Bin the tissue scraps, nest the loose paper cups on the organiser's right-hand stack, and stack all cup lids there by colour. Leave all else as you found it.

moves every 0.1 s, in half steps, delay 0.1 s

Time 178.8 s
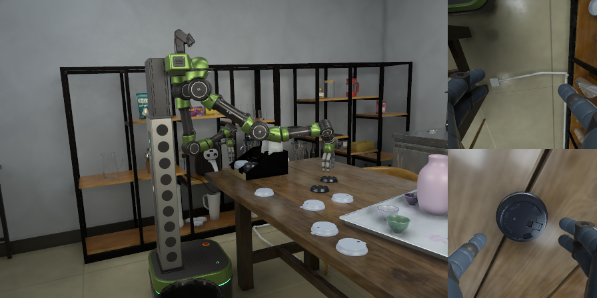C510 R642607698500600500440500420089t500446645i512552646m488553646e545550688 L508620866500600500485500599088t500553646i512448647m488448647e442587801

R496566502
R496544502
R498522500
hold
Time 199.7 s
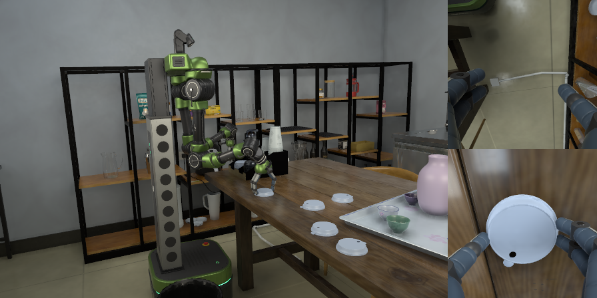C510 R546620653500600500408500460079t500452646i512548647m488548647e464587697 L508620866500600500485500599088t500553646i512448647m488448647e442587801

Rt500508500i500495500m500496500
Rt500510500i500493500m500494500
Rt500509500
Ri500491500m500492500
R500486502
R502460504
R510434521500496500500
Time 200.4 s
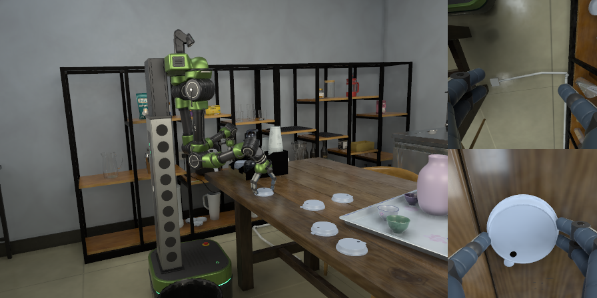C510 R546618654500600500408500460077t500453646i512547647m488547647e464587697 L508620866500600500485500599088t500553646i512448647m488448647e442587801

R523422547500490500500
R534426576500484500500
R541440601500478500500
R536450616500474500500
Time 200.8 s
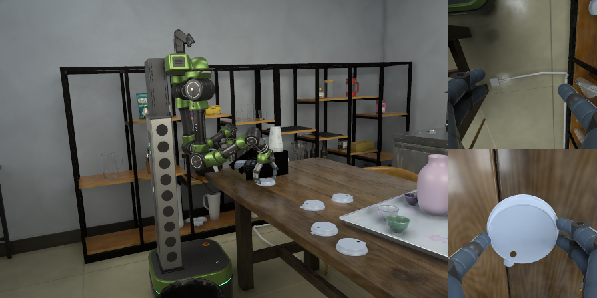C510 R551607662500600499411499455077t500453646i512547647m488547647e467587694 L508620866500600500485500599088t500553646i512448647m488448647e442587801

R527456626502472500500
R508456630502470500500
R494456630502470500500
R480454629502470498500
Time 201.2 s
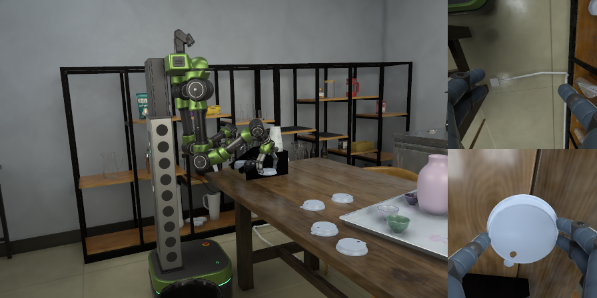C510 R555600683500600499420499441077t500453646i512547647m488547647e469587693 L508620866500600500485500599088t500553646i512448647m488448647e442587801

R470454628502470500500
R464454627504468500500
R460456626504468500500
R456460626502468500500
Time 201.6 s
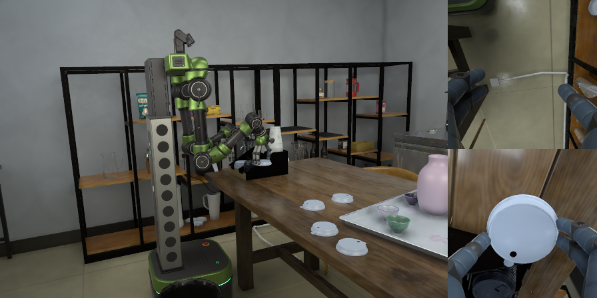C510 R551592705500600499432499427077t500453646i512547647m488547647e469587692 L508620866500600500485500599088t500553646i512448647m488448647e442587801

R452466626502470500500
R450474627502468500500
R448484627502468500500
R444492627502468500500
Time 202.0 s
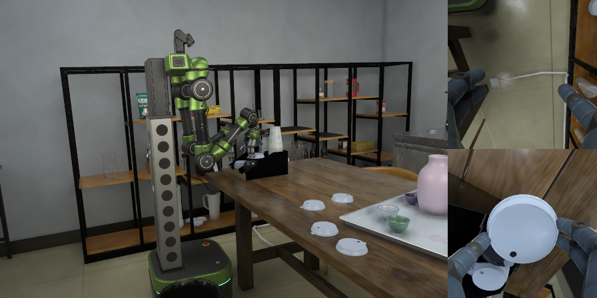C510 R543587727500600499446499416077t500453646i512547647m488547647e471587692 L508620866500600500485500599088t500553646i512448647m488448647e442587801

R442498627504468500500
R440500624504468500500
R441502622504470502500
R444508611502472502500
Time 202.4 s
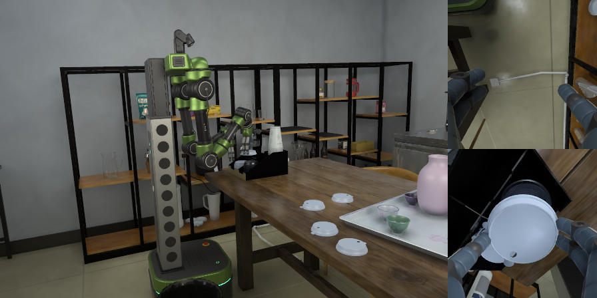C510 R534586748501600499463500407077t500453646i512547647m488547647e473587694 L508620866500600500485500599088t500553646i512448647m488448647e442587801

R451516597502476502500
R462528574502480500500
R475538550502486500500
R485546529
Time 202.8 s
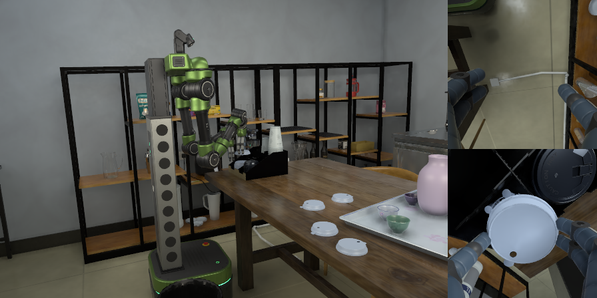C510 R526589764500600499476499403077t500453646i512547647m488547647e476587698 L508620866500600500485500599088t500553646i512448647m488448647e442587801

R491548513502496500500
R495546506
R498542502
R498538500
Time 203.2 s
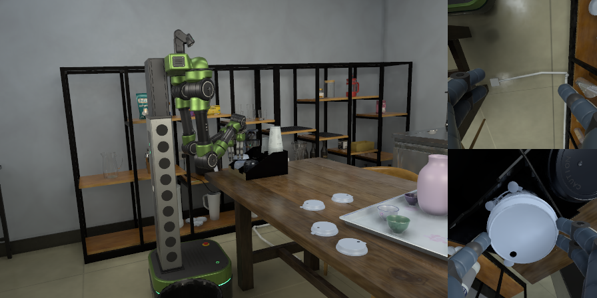C510 R525597767500600500478500402077t500453646i512547647m488547647e473587695 L508620866500600500485500599088t500553646i512448647m488448647e442587801

R498536498
R498530498
R498526498
R498518498
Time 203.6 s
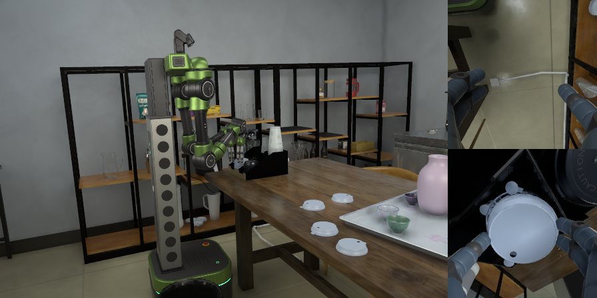C510 R525603767500600500478500402077t500453646i512547647m488547647e470587692 L508620866500600500485500599088t500553646i512448647m488448647e442587801

hold
hold
hold
hold
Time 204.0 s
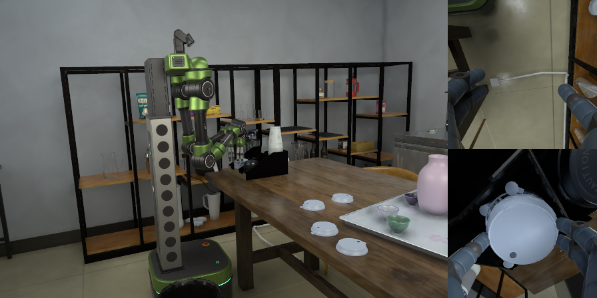C510 R525604767501600501478501402077t500453645i512547647m488547647e470587691 L508620866500600500485500599088t500553646i512448647m488448647e442587801

R498500496
R498492496
hold
hold
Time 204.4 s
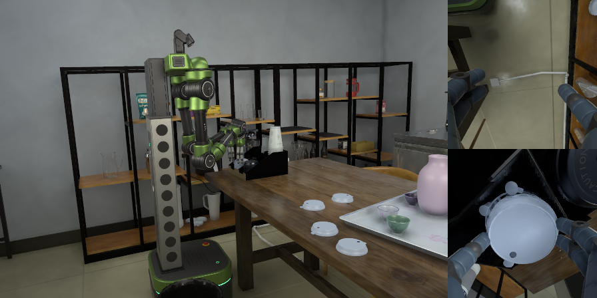C510 R525603767500600501478501402077t500453645i512547647m488547647e470587691 L508620866500600500485500599088t500553646i512448647m488448647e442587801

hold
R498496500
hold
hold
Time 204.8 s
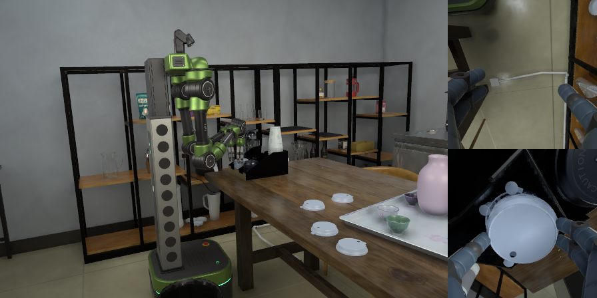C510 R525603767500600500478500402077t500453646i512547647m488547647e470587692 L508620866500600500485500599088t500553646i512448647m488448647e442587801

R500500502
R502500504
R502504504
R500508500
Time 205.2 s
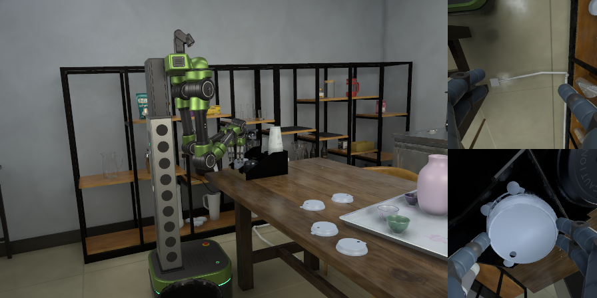C510 R525603767500600500478500402077t500453646i512547647m488547647e470587692 L508620866500600500485500599088t500553646i512448647m488448647e442587801

R498510498
R498508498
R498506500
hold
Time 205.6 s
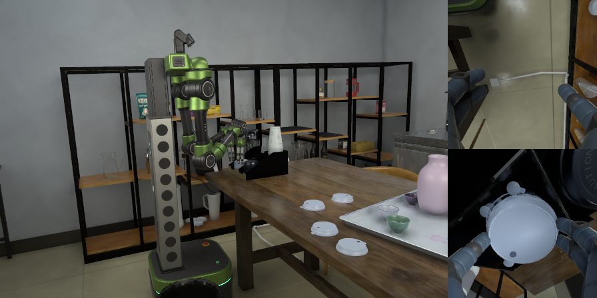C510 R525605767500600500478500402077t500453646i512547647m488547647e470587692 L508620866500600500485500599088t500553646i512448647m488448647e442587801

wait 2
R498498498t500507500i500494500m500495500
Rt500502500i500498500m500498500
Rt500499500i500501500m500501500
R500494498t500498500i500502500m500502500
R500472500t500497500i500503500m500504500
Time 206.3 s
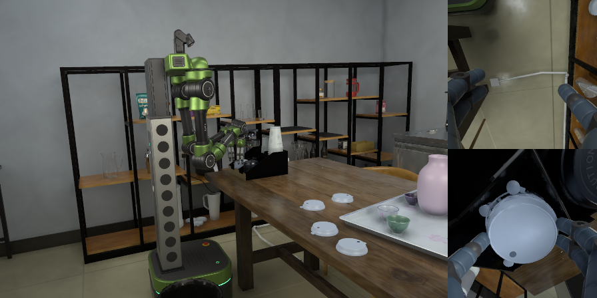C510 R525605767500600500478500402080t500451646i512548647m488548647e470587692 L508620866500600500485500599088t500553646i512448647m488448647e442587801

R500444496t500496500i500504500m500505500
R506422479500502500500t500488500i500512500m500512500
R517414454500504500500t500482500i500518500m500518500
R531434421500508500500t500482500i500516500m500516500
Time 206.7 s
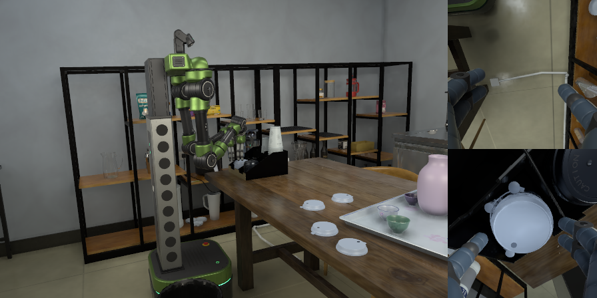C510 R525598767500600500478500402091t500446646i512554647m488554647e472587695 L508620866500600500485500599088t500553646i512448647m488448647e442587801

R542460394500510500500t500488500i500513499m500513499
R547482378498512500500t500493499
R550490373498512500500t500496500
R550494371498512500500t500498500
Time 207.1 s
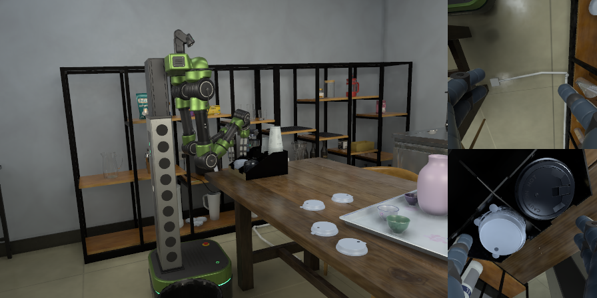C510 R533589749500600501472501404126t500427645i512573646m488573646e472587693 L508620866500600500485500599088t500553646i512448647m488448647e442587801

R550496371498512500500
R550496371498514500500
R552498371498514500500
R556498373500514498500
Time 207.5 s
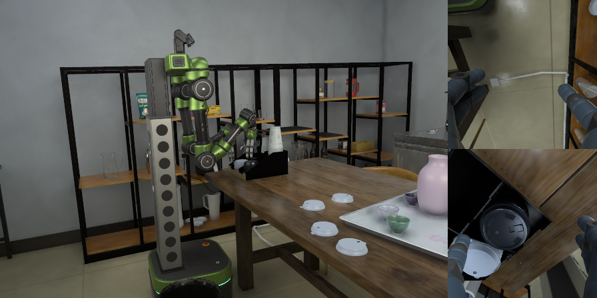C510 R542588727500600501465501406126t500425646i512573646m488574646e472587693 L508620866500600500485500599088t500553646i512448647m488448647e442587801

R560500376500514496500
R563502378501516492500
R565508378501516492500
R565510378501516492500
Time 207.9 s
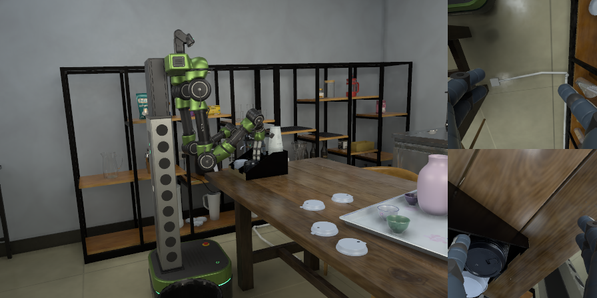C510 R550588709502600502458502409126t500425646i512573646m488574646e475587692 L508620866500600500485500599088t500553646i512448647m488448647e442587801

R564512376501516494500
R562512376499516494500
R560512374498516496500
R556514373496516496500
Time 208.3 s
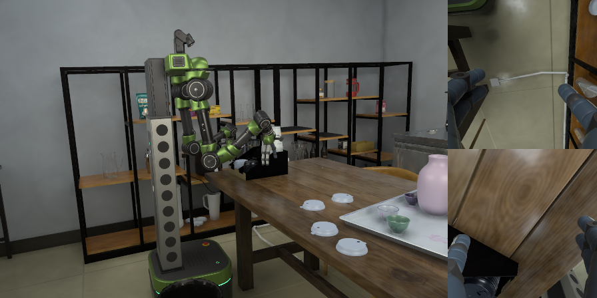C510 R562590688506600503450505414126t500425646i512573646m488574646e483586689 L508620866500600500485500599088t500553646i512448647m488448647e442587801

R552514373496514498500
R548516372496512500500
R546516370496512502500
R544516370498512502500
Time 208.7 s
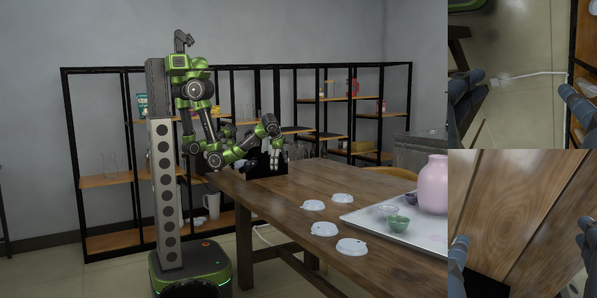C510 R571592667507600501443505418126t500425646i512573646m488574646e491584682 L508620866500600500485500599088t500553646i512448647m488448647e442587801

R542518370498510504500
R538518369497508506500
R534518369497508508500
R534518369499508508500
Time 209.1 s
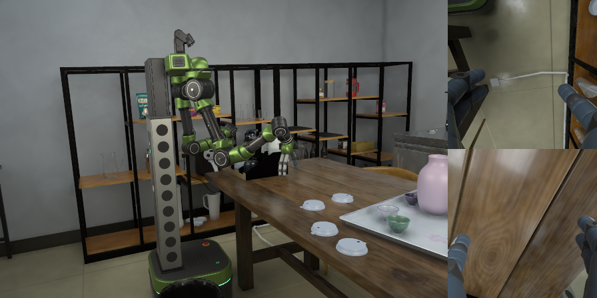C510 R578596644504600500438503422126t500425646i512573646m488574646e501580672 L508620866500600500485500599088t500553646i512448647m488448647e442587801

R538516369499508506500
R542516372500510504500
R546514374498512502500
R545518380498512500500
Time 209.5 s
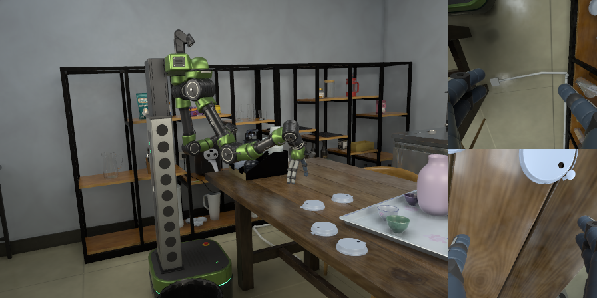C510 R585599622500600501434500425126t500425646i512573646m488574646e510572660 L508620866500600500485500599088t500553646i512448647m488448647e442587801

R542522392498510498500
R533530415498508498500
R523534440498506498500
R514526467
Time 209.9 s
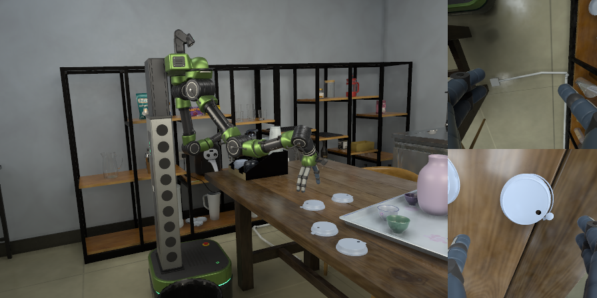C510 R592603603499600501430500429126t500425646i512573646m488574646e517561648 L508620865500600500485500599088t500553646i512448647m488448647e442587801

R505514487
hold
hold
hold
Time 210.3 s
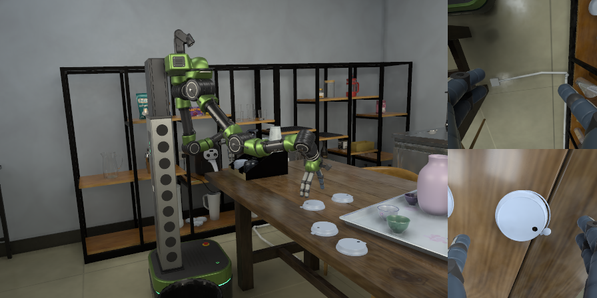C510 R594607599500600501429500430126t500425646i512573646m488574646e519559645 L508620866500600500485500599088t500553646i512448647m488448647e442587801

hold
hold
hold
R498496502
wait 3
R498528502t500508500i500491500m500491500
R500558504t500512500i500487500m500487500
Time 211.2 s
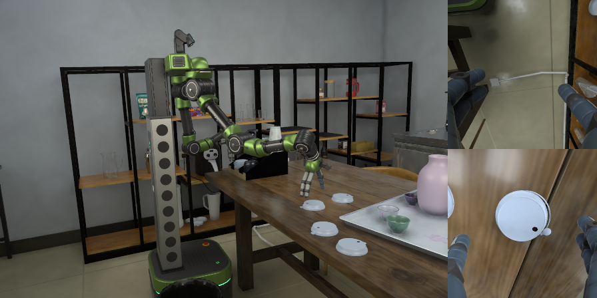C510 R594607599500600500429500430126t500425646i512573646m488574646e519559646 L508620865500600500485500599088t500553646i512448647m488448647e442587801

R500574504t500511500i500488500m500488500
R500566504t500511500i500489500m500489500
R498544502t500511500i500488500m500488500
R498522502t500511500i500488500m500488500
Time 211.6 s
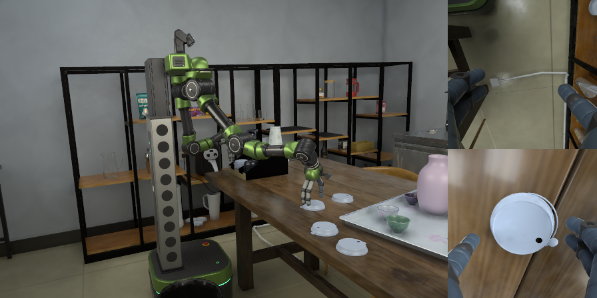C510 R594617599500600500429500430103t500439646i512559647m488559647e519559646 L508620865500600500485500599088t500553646i512448647m488448647e442587801

Rt500510500i500488500m500488500
Rt500511500i500488500m500488500
Rt500511500i500495500m500495500
Rt500501500i500499500m500499500
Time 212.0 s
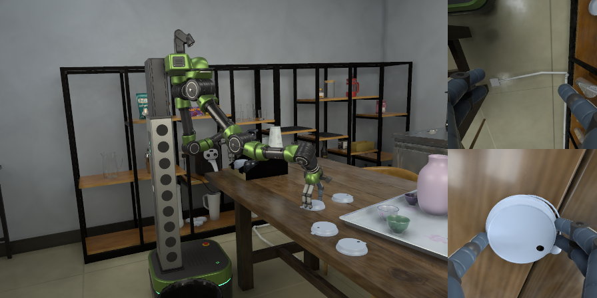C510 R594620599500600500429500430078t500450646i512545647m488546647e519559646 L508620866500600500485500599088t500553646i512448647m488448647e442587801

Rt500504500i500497500m500497500
Rt500507500i500493500m500493500
R496484504t500508500m500492500
R495458508t500509500i500492500m500492500
R489436525500498500500
R478426554500494500500
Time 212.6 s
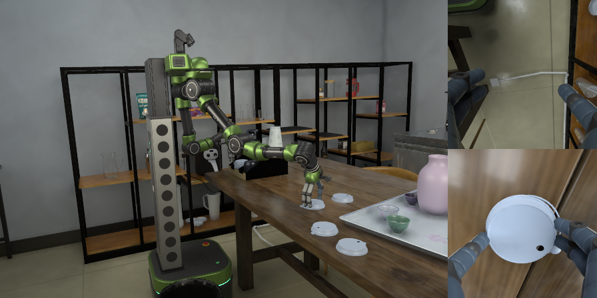C510 R594617600500600500429500430076t500451646i512545647m488545647e518560647 L508620865500600500485500599088t500553646i512448647m488448647e442587801

R465434585500490500500
R452452608500486500500
R447466621500486500500
R444472627502486500500
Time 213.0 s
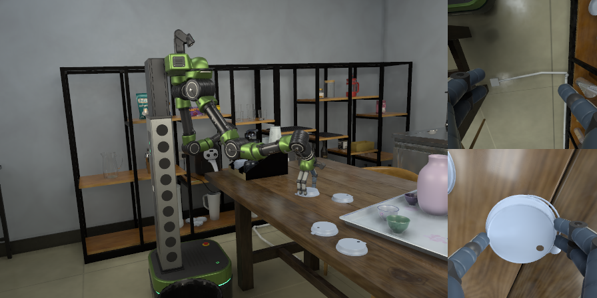C510 R590607611501600500432500427076t500451646i512544647m488545647e513568654 L508620866500600500485500599088t500553646i512448647m488448647e442587801

R446474629502486500500
R450474629500486498500
R454474630500488496500
R460472632501490494500
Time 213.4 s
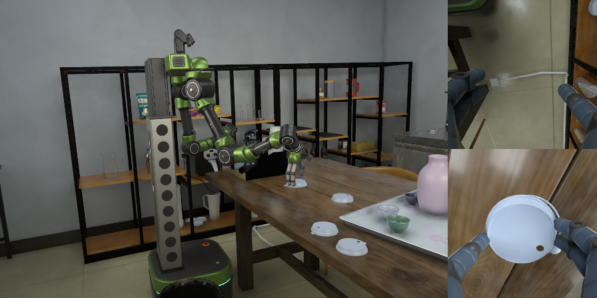C510 R581603632501600499438500421076t500451646i512544647m488545647e504577667 L508620866500600500485500599088t500553646i512448647m488448647e442587801

R460472632503490494500
R460472632503490494500
R458472632503488494500
R456474630502488496500
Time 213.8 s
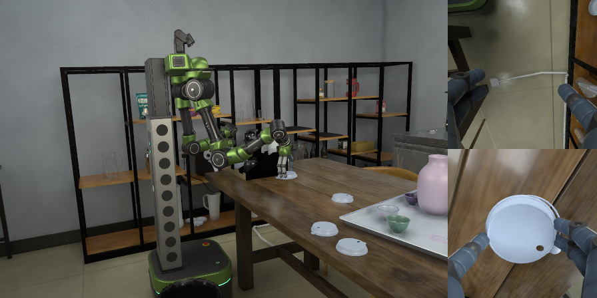C510 R574598655505600499443502418076t500451646i512544647m488545647e495583678 L508620866500600500485500599088t500553646i512448647m488448647e442587801

R452474630502486498500
R448476627504486500500
R446476627504484500500
R444478625504484502500
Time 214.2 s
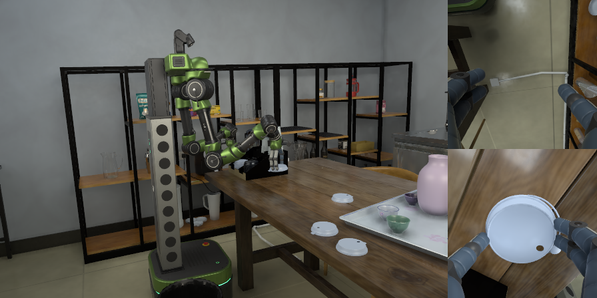C510 R567594677507600500450504414076t500451646i512544647m488545647e486586686 L508620866500600500485500599088t500553646i512448647m488448647e442587801

R441478622502484502500
R439480622502482504500
R437480622501482506500
R435480622499482506500
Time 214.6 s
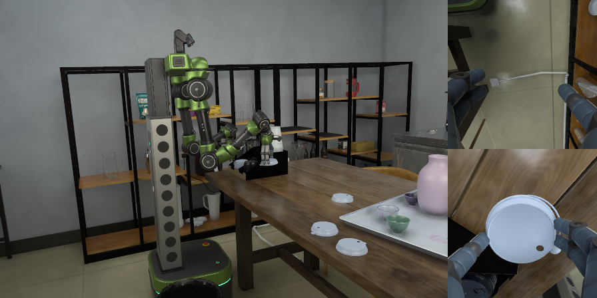C510 R557590698506600501458504409076t500451646i512544647m488545647e478587691 L508620866500600500485500599088t500553646i512448647m488448647e442587801

R433482620499482506500
R431484619497480508500
R433486622499482506500
R438490624500482504500
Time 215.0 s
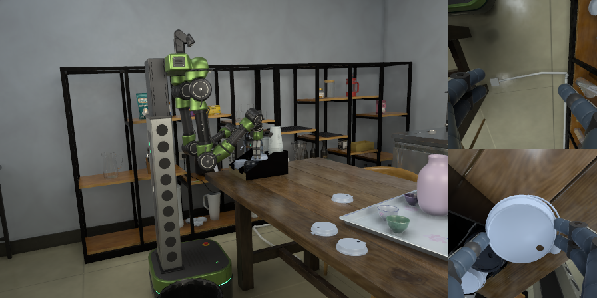C510 R546587719502600500468501405076t500451646i512544647m488545647e474587693 L508620866500600500485500599088t500553646i512448647m488448647e442587801

R442492627502484502500
R444494627502484502500
R446494625502486500500
R449494623502486500500
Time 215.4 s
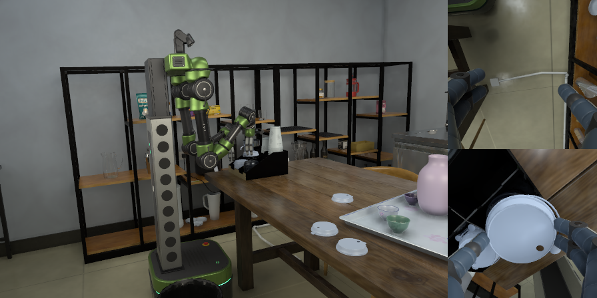C510 R535586742500600499479499402076t500451646i512544647m488545647e475587695 L508620866500600500485500599088t500553646i512448647m488448647e442587801

R451498615502486500500
R457508602502488500500
R467520579502490500500
R476534554
